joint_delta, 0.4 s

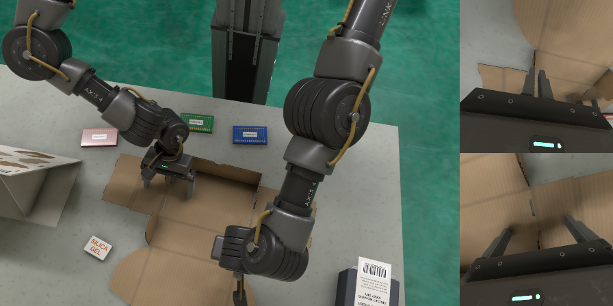R joints 48 16 -105 85 -40 -57 141, 429 -101 17, 38 -1 -92, -3 -100 0, 110. L joints 60 -6 -53 9 -67 -40 87, 574 118 96, -11 0 -99, -2 -100 1, 8. Torso joints 938. Base. Camera 721 104 943, -42 -7 -90, -22 98 3

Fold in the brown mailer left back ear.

R501501479485541522479501 L462494841468743215148522 T498 B500500500
